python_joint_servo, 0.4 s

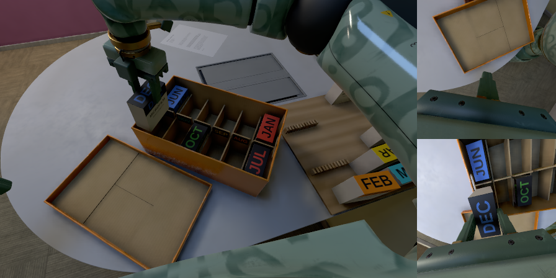R joints 104 1 -90 73 124 -104 141, 521 66 224, 6 7 -100, -57 -81 -10, 45. L joints 97 88 -82 131 140 -106 4, 339 325 224, -8 -24 -97, -95 -27 14, 0. Torso joints 274. Base. Head -11 57. Camera 161 -14 545, 53 -11 -84, -20 -98 0
right.servo_j([1.822, 0.010, -1.578, 1.281, 2.172, -1.810, 2.454])
right.gripper.move(0.045)
left.servo_j([1.697, 1.529, -1.430, 2.285, 2.444, -1.847, 0.065])
left.gripper.move(0.000)
torso.move(0.274)
base.move(0.000, 0.000, 0.000)
head.move(-0.199, 1.001)

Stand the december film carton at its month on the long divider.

right.servo_j([1.689, 0.006, -1.629, 1.274, 2.003, -1.696, 2.411])
right.gripper.move(0.042)
